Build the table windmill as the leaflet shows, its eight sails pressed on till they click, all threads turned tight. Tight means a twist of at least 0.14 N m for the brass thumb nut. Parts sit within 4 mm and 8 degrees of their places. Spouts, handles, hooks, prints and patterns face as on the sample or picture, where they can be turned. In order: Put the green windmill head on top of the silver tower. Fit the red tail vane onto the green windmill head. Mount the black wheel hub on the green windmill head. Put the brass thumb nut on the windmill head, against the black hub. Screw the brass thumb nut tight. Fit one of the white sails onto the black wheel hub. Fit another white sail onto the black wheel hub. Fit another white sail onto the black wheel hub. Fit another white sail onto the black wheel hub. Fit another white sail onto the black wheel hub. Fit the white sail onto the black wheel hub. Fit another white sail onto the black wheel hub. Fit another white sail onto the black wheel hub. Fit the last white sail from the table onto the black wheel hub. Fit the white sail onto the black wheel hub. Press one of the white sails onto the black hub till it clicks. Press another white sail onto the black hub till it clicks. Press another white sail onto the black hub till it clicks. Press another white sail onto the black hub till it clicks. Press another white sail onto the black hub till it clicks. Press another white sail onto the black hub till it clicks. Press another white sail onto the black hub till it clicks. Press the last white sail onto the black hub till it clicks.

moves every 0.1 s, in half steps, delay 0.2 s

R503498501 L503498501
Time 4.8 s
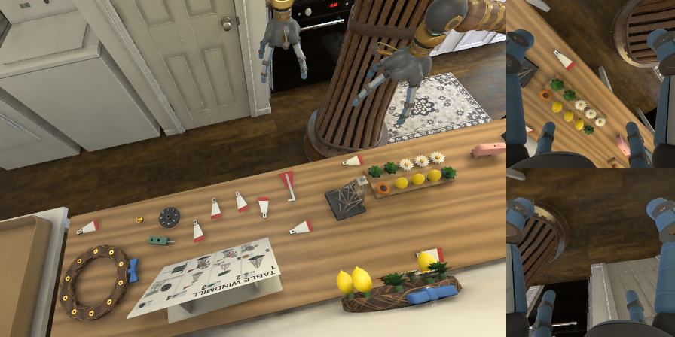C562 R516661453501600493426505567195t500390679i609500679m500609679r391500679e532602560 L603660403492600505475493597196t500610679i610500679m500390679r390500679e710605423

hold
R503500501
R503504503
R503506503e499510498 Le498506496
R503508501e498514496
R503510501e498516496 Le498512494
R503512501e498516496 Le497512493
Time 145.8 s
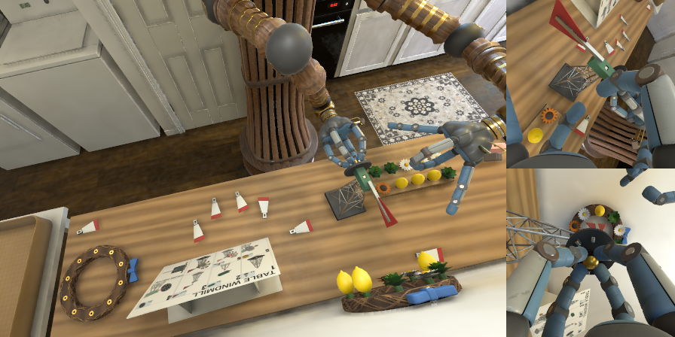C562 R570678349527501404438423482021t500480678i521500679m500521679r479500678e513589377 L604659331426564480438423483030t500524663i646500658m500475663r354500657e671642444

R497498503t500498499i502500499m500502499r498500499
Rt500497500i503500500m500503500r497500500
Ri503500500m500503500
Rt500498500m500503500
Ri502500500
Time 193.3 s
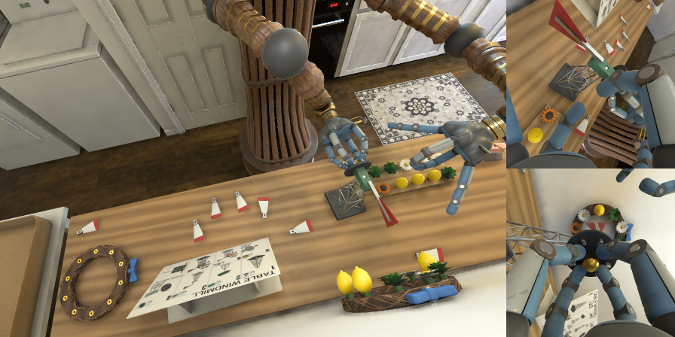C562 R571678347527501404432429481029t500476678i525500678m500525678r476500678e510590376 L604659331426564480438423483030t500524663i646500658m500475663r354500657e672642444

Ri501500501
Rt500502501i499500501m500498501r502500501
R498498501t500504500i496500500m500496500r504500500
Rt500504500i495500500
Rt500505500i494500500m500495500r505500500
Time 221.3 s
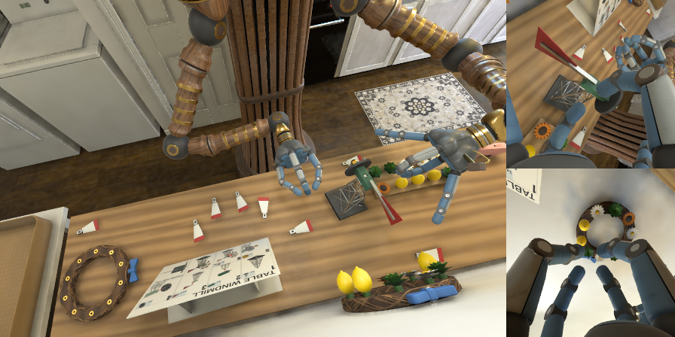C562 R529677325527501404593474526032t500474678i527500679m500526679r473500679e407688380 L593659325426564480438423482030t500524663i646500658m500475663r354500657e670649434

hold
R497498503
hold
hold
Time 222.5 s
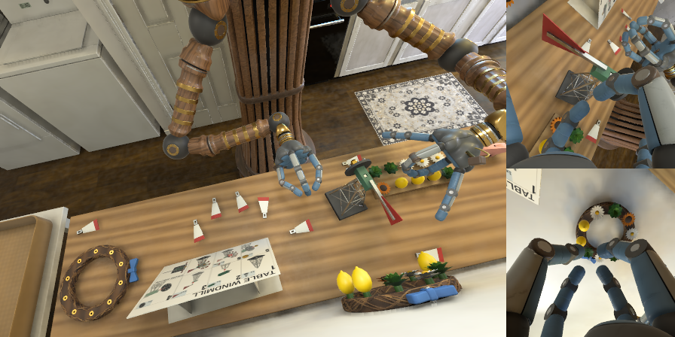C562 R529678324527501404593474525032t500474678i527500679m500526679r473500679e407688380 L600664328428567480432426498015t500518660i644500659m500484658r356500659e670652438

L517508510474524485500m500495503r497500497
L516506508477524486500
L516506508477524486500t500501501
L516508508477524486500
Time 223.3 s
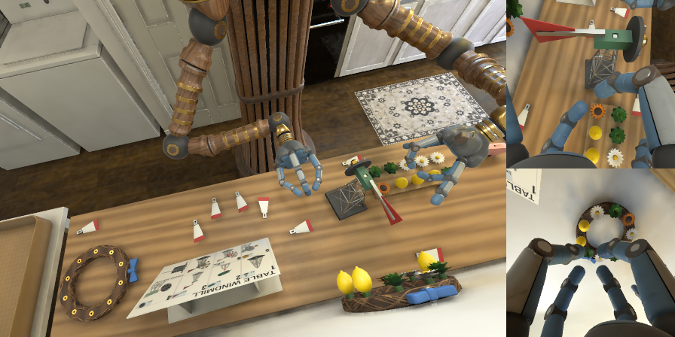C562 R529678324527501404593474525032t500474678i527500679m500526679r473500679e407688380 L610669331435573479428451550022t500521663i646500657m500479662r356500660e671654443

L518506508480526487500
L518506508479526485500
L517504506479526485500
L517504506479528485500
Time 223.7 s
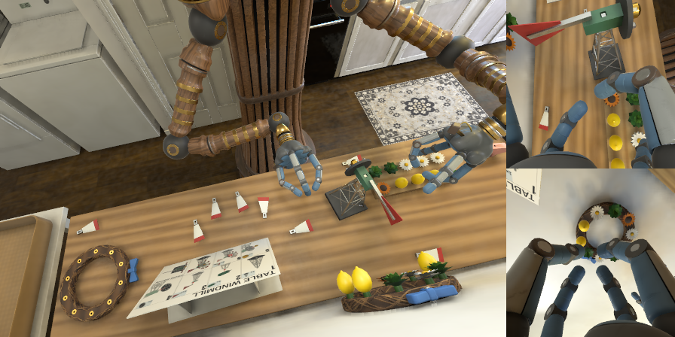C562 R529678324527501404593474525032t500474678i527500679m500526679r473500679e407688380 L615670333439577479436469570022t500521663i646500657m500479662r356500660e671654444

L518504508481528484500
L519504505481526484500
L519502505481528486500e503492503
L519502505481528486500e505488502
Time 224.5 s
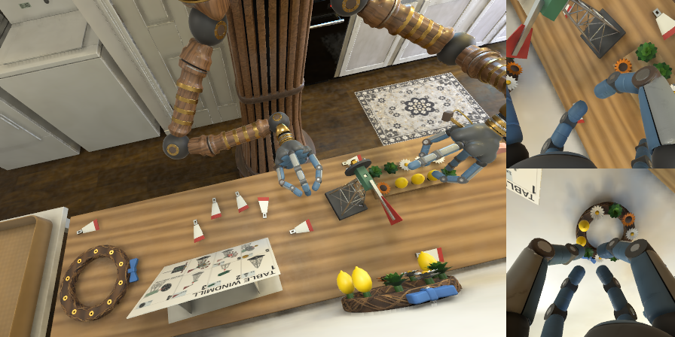C562 R529678324527501404593474525032t500474678i527500679m500526679r473500679e407688380 L624673335448582478470507595022t500521663i646500657m500479662r356500660e673652447

L520500503483528485500
L520498503483528485500
L520498503483530485500
L520498503483530485500e506484498
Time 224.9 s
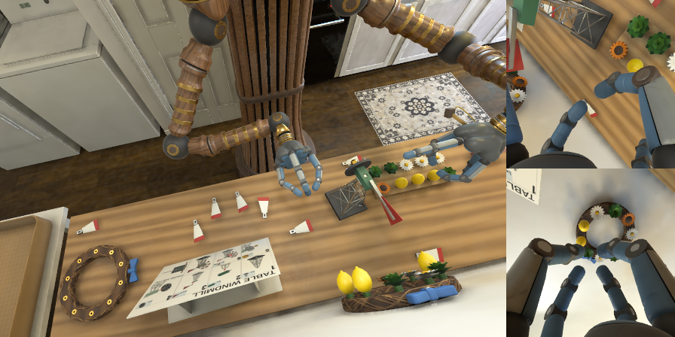C562 R529678324527501404593474525032t500474678i527500679m500526679r473500679e407688380 L630674335452585478494522597022t500521663i646500657m500479662r356500660e673651447

L520500501485530484500
L519500499485530484500
L517502495485530484500
L517504493485530484500
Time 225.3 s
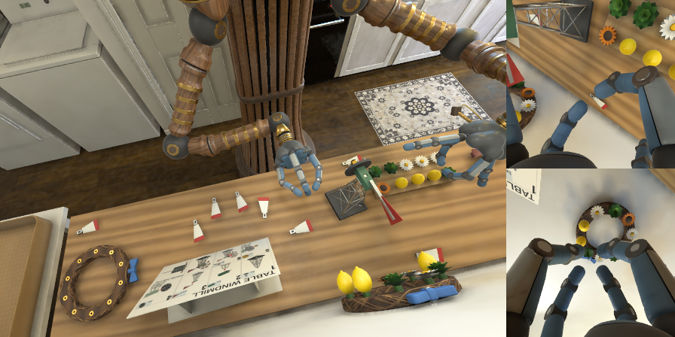C562 R529677324527501404593474525032t500474678i527500679m500526679r473500679e407688380 L635674335457587478519533592022t500521663i646500657m500479662r356500660e674649448

L514506492487532484500
L514508492487532484500
L511510489487532484500e501490491
L509512490488528486500e501492491
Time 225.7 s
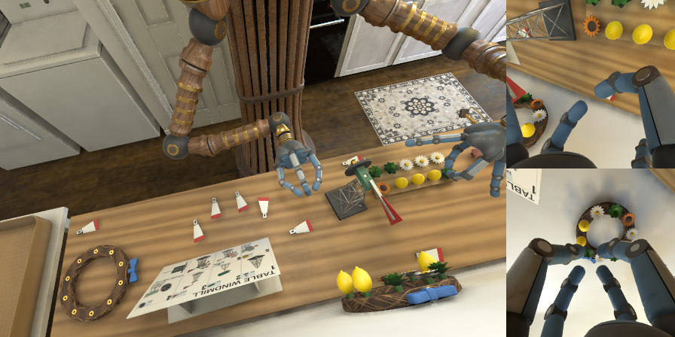C562 R529678324527501404593474525032t500474678i527500679m500526679r473500679e407688380 L639675333462590478544539581022t500521663i646500657m500479662r356500660e674648447

L504506494493516492500e501494491
hold
L498496501499500498500
hold
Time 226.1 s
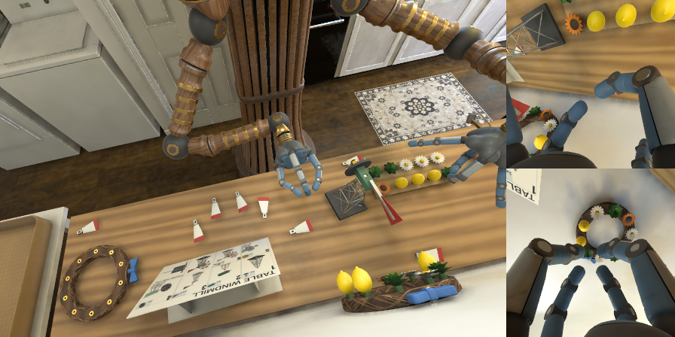C562 R529678324527501404593474525032t500474678i527500679m500526679r473500679e407688380 L642678331465591478563540567022t500521663i646500657m500479662r356500660e675646446

L496498502499502498500
L498504496495514493500
L502510488491526489500
L502514484490532485500
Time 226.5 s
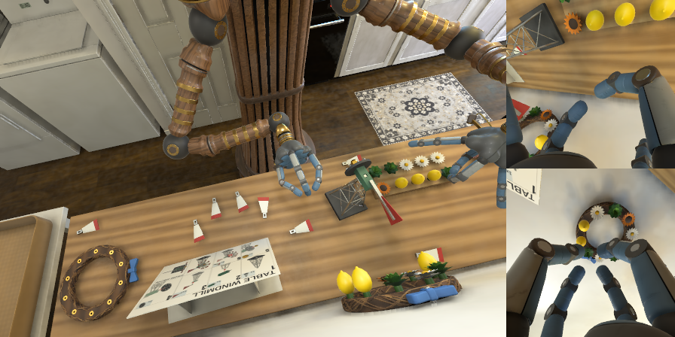C562 R529678324527501404593474525032t500474678i527500679m500526679r473500679e407688380 L642678331466591478564540566022t500521663i646500657m500479662r356500660e675646446

L500514485490532485500
L498512486490532485500
L498512486490532485500
L496512484490534485500e498492484
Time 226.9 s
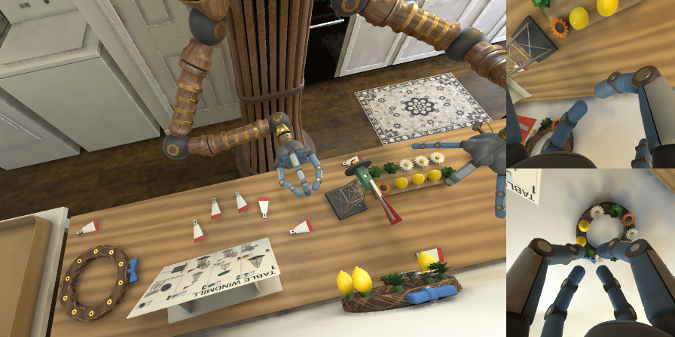C562 R529678324527501404593474525032t500474678i527500679m500526679r473500679e407688380 L643681328470593478580537547022t500521663i646500657m500479662r356500660e674645443

L494514485490534485500e498490484
L494514485490532485500
L494512485491532484500
L494512485492532486500
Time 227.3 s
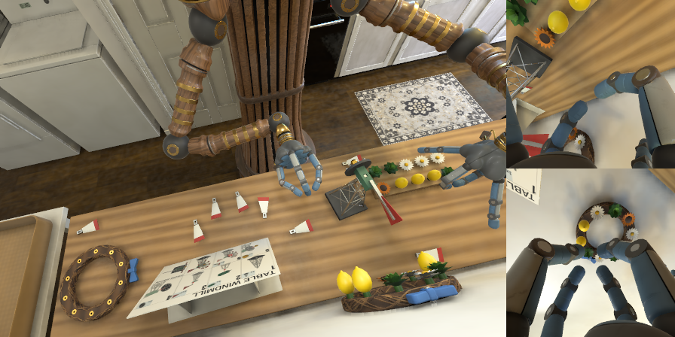C562 R529677324527501404593474525032t500474678i527500679m500526679r473500679e407688380 L643685324475594478593530521022t500521663i646500657m500479662r356500660e674644440

L491514484492532486500
L491514484494534485500
L492512486493534483500
L492512486494534485500e498484479
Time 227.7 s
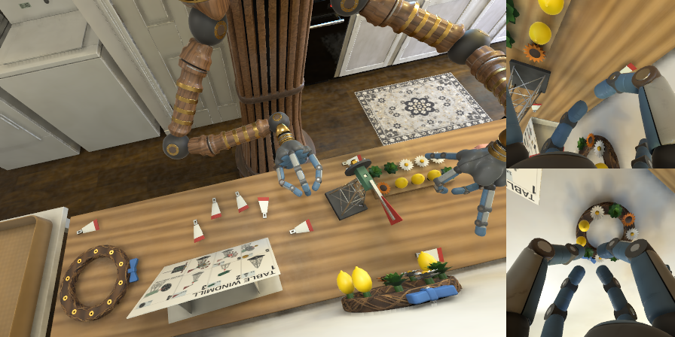C562 R529678324527501404593474525032t500474678i527500679m500526679r473500679e407688380 L642688320480595478598520495022t500521663i646500657m500479662r356500660e673643437

L490512485494534485500
L490512485494532485500
L490512487494532485500
L490512487496534484500
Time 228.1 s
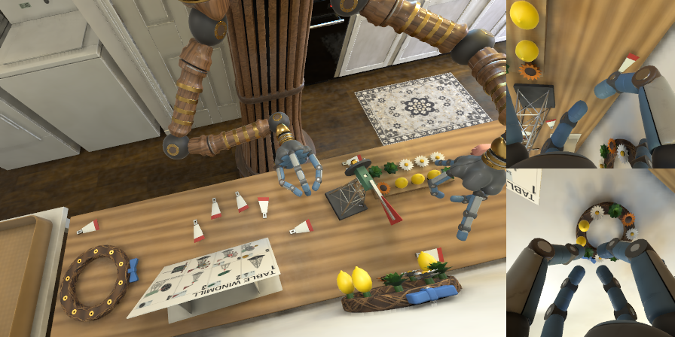C562 R529678324527501404593474525032t500474678i527500679m500526679r473500679e407688380 L641692317485597479595508469022t500521663i646500657m500479662r356500660e672640432

L490512485496534484500
L490512485497534486500
L490512487497534486500
L490512487497534486500
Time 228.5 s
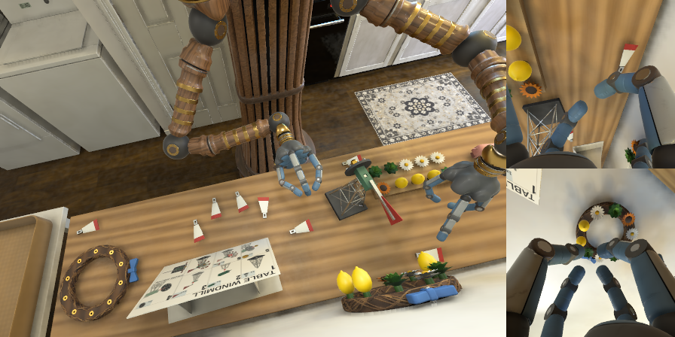C562 R529678324527501404593474525032t500474678i527500679m500526679r473500679e407688380 L639695313490597479584496445022t500521663i646500657m500479662r356500660e671639429

L490512485498534486500e492486475
L490512485498534486500e491484473
L490514485498534486500e491484473
L490516485498534486500e489492474
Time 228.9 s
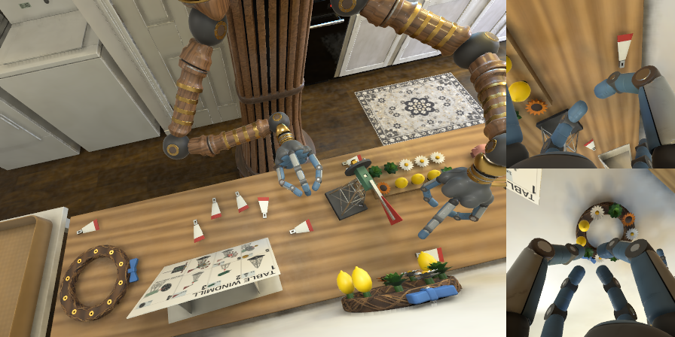C562 R529678324527501404593474525032t500474678i527500679m500526679r473500679e407688380 L638698309495598479565488425022t500521663i646500657m500479662r356500660e670637424

L491516482498534486500
L487520477500534485500
L484526470500532485500
L479544453500524489500
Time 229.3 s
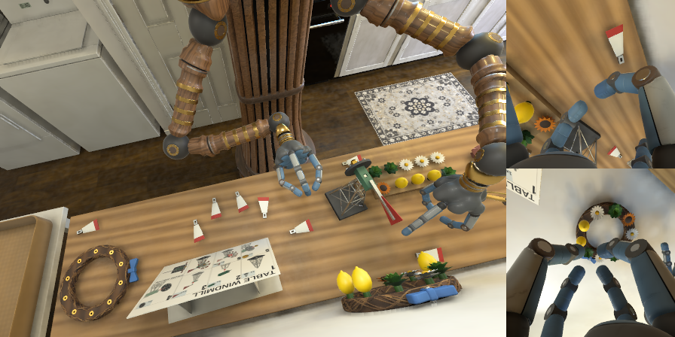C562 R529678324527501404593474525032t500474678i527500679m500526679r473500679e407688380 L636702305500598479541481411022t500521663i646500657m500479662r356500660e668635420

L475558439500516494500
L477562438
L485556446
L492540458e461514457
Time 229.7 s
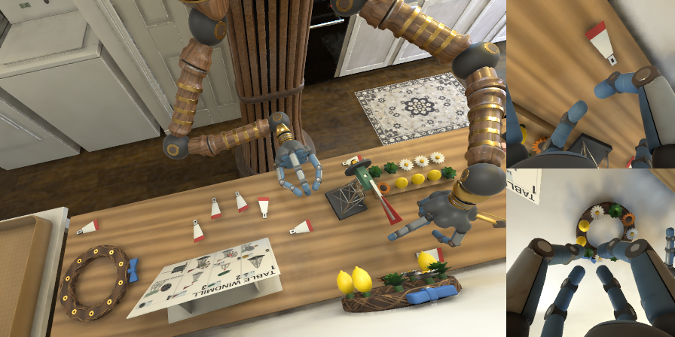C562 R529678324527501404593474525032t500474678i527500679m500526679r473500679e407688380 L632712295504598480522480404022t500521663i646500657m500479662r356500660e661637409

L499522466e469504465
L504508468
L504500468
L503498475
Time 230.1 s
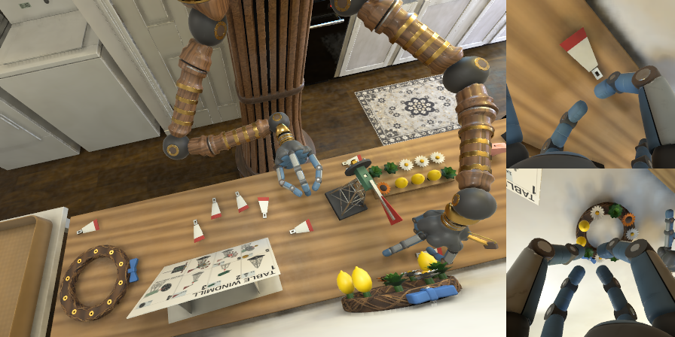C562 R529678324527501404593474525032t500474678i527500679m500526679r473500679e407688380 L631722285504598480521480404022t500521663i646500657m500479662r356500660e653639400

L502498484499500498500
L501498493
hold
L499496503
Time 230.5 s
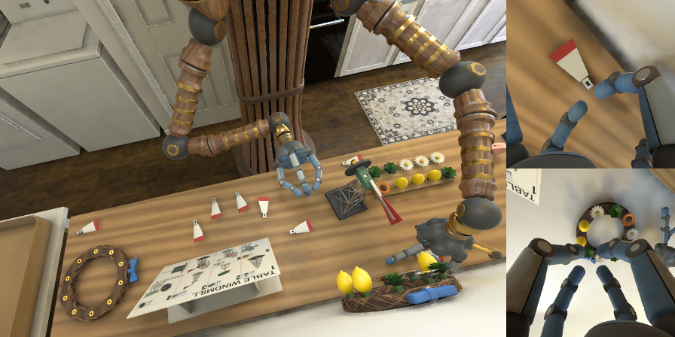C562 R528678324527501404593474525032t500474678i527500679m500526679r473500679e407688380 L632722279504598480521480404022t500521663i646500657m500479662r356500660e649639395

hold
L498500501
L499514503
L501530502
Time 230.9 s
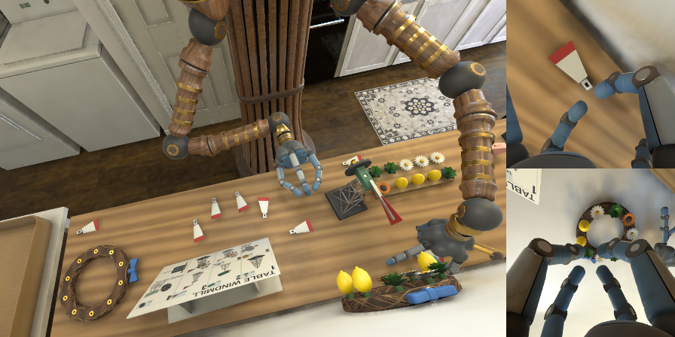C562 R528678324527501404593474525032t500474678i527500679m500526679r473500679e407688380 L632722279504598480521479404022t500521663i646500657m500479662r356500660e649639395

L501546502
L500554504
L499544503
L499528503e489508494
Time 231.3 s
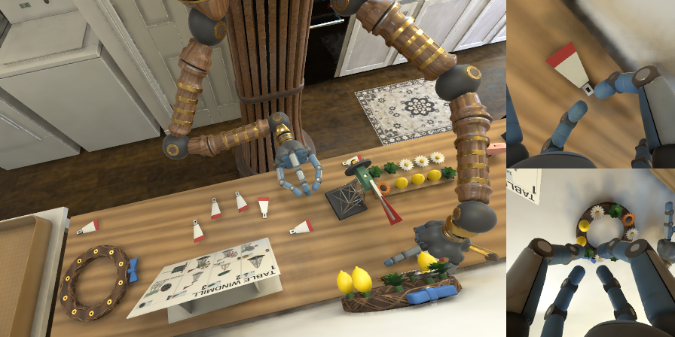C562 R528678324527501404593474525032t500474678i527500679m500526679r473500679e407688380 L633728278504598480521480404022t500521663i646500657m500479662r356500660e647642395

L499510503e493502494
hold
hold
hold
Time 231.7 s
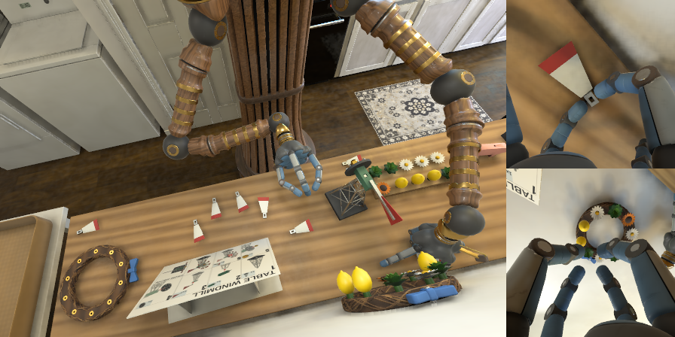C562 R528678324527501404593474525032t500474678i527500679m500526679r473500679e407688380 L632736278505598480521479404022t500521663i646500657m500479662r356500660e645645394

Lt500497500m500502500r498500498
Lt500495500m500504500
Lt500495500m500504500
Lt500495500m500505500r497500497
Lt500495500m500505500
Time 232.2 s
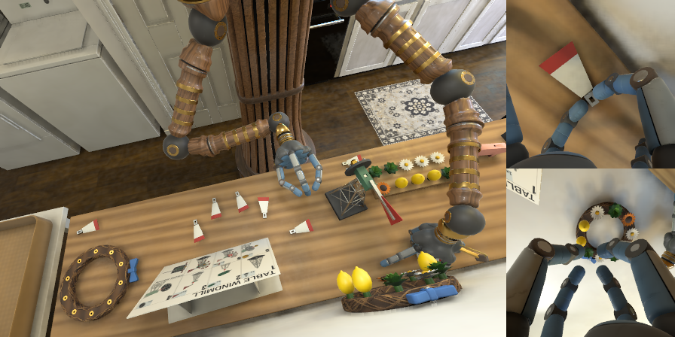C562 R528678324527501404593474525032t500474678i527500679m500526679r473500679e407688380 L633736279504598480521479404016t500517663i646500657m500482663r357500661e646645394

Lt500495500m500505500
Lt500499499m500501499
Lt500498497i497500503m500505496r498500498
Lt500496495i493500506m501508493r502500502
